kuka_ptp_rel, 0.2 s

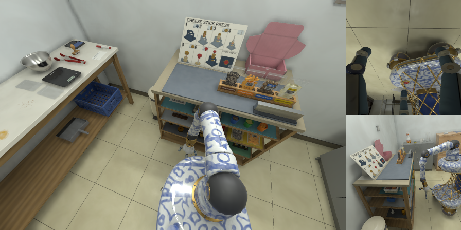R joints 0 93 6 86 -3 18 140, 359 59 369, -30 9 -95, -70 -69 16, 142, tips 0 -82 147, 71 41 147, -69 42 146. Torso joints 423. Base. Camera 12 154 1437, 58 2 -82, 4 -100 0

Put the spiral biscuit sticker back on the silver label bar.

PTP_REL {A1 -0.27, A2 -0.86, A3 0.06, A4 -0.57, A5 0.30, A6 1.40, A7 0.05}
